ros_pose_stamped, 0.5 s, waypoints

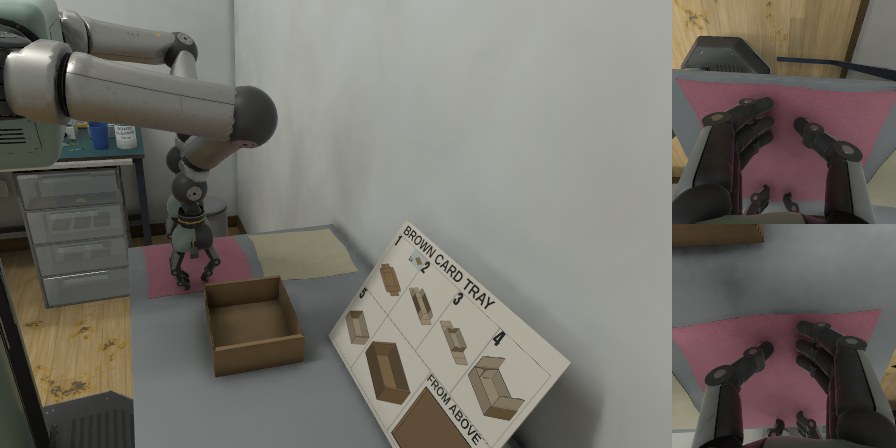R 346 -44 22, 0 0 -100, -100 4 0, 25, tips 0 -21 145, 23 23 148, 0 21 147, -23 21 147. L 354 130 23, 0 -1 -100, 100 -5 0, 22, tips 0 20 145, 23 -20 147, 0 -19 147, -23 -19 147. Base. Camera 228 -1029 670, 39 80 -45, 91 -40 8
right_pose: {position: {x: 0.3455, y: -0.0437, z: 0.0217}, orientation: {x: 0.691, y: -0.723, z: -0.002, w: 0.000}}
right_gripper: {position: 0.0247}
right_thumb: {thumb_x: 0.0000, thumb_y: -0.0211, thumb_z: 0.1448}
right_index: {index_x: 0.0230, index_y: 0.0227, index_z: 0.1477}
right_middle: {middle_x: 0.0000, middle_y: 0.0213, middle_z: 0.1473}
right_ring: {ring_x: -0.0230, ring_y: 0.0210, ring_z: 0.1472}
left_pose: {position: {x: 0.3543, y: 0.1302, z: 0.0231}, orientation: {x: 0.724, y: 0.690, z: -0.002, w: 0.003}}
left_gripper: {position: 0.0215}
left_thumb: {thumb_x: 0.0000, thumb_y: 0.0204, thumb_z: 0.1447}
left_index: {index_x: 0.0230, index_y: -0.0203, index_z: 0.1468}
left_middle: {middle_x: 0.0000, middle_y: -0.0189, middle_z: 0.1466}
left_ring: {ring_x: -0.0230, ring_y: -0.0190, ring_z: 0.1465}
base: {forward: 0.0000, left: 0.0000, turn_left: 0.000}

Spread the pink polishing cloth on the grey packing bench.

right_pose: {position: {x: 0.3477, y: -0.0441, z: 0.0250}, orientation: {x: 0.691, y: -0.723, z: -0.004, w: 0.002}}
right_gripper: {position: 0.0557}
right_thumb: {thumb_x: 0.0000, thumb_y: -0.0392, thumb_z: 0.1449}
right_index: {index_x: 0.0230, index_y: 0.0377, index_z: 0.1469}
right_middle: {middle_x: 0.0000, middle_y: 0.0375, middle_z: 0.1466}
right_ring: {ring_x: -0.0230, ring_y: 0.0376, ring_z: 0.1465}
left_pose: {position: {x: 0.3563, y: 0.1299, z: 0.0260}, orientation: {x: 0.724, y: 0.690, z: -0.005, w: -0.001}}
left_gripper: {position: 0.0551}
left_thumb: {thumb_x: 0.0000, thumb_y: 0.0390, thumb_z: 0.1448}
left_index: {index_x: 0.0230, index_y: -0.0378, index_z: 0.1469}
left_middle: {middle_x: 0.0000, middle_y: -0.0372, middle_z: 0.1467}
left_ring: {ring_x: -0.0230, ring_y: -0.0373, ring_z: 0.1466}
